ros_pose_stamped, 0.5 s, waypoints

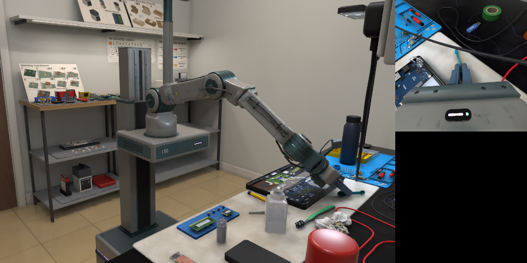R 856 117 20, 52 57 -63, 74 -68 0, 6. Base. Camera 1150 -847 409, -69 69 -23, 70 71 2
pose: {position: {x: 0.8558, y: 0.1167, z: 0.0202}, orientation: {x: -0.827, y: -0.364, z: -0.391, w: 0.173}}
gripper: {position: 0.0055}
base: {forward: 0.0000, left: 0.0000, turn_left: 0.000}

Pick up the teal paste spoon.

pose: {position: {x: 0.8290, y: 0.1012, z: 0.0551}, orientation: {x: -0.828, y: -0.364, z: -0.390, w: 0.174}}
gripper: {position: 0.0000}
